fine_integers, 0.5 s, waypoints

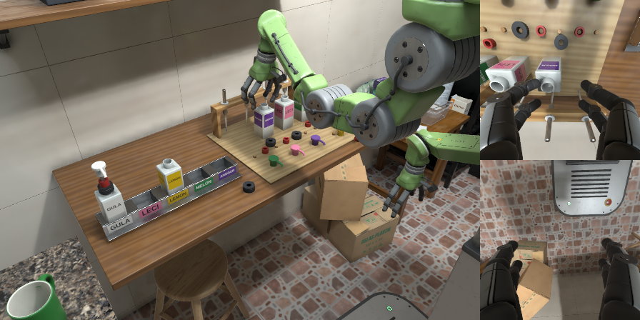R 252 -188 713, 0 0 -100, 0 100 0, 126, tips 18 -74 147, 18 74 147, -18 74 147, -18 -74 147. L 638 166 1067, 20 2 -98, -8 100 1, 63, tips 18 39 146, 18 -39 146, -18 -40 146, -18 40 146. Base. Camera -244 773 1584, 70 -41 -58, -53 -85 -3
25159,-18789,71271,0,-31398,9,12610,1842,-7385,14667,1842,7367,14673,-1842,7366,14673,-1842,-7366,14673,63844,16563,106681,-1225,29333,208,6297,1843,3948,14621,1842,-3949,14643,-1842,-3950,14634,-1842,3984,14629,0,0,0

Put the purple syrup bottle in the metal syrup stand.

25155,-18782,71273,-1,-31408,5,12610,1842,-7381,14669,1842,7362,14675,-1842,7362,14675,-1842,-7362,14675,64562,14086,106001,-1208,29292,115,6320,1843,3923,14623,1842,-3983,14645,-1842,-3949,14637,-1842,4018,14632,5,0,-2
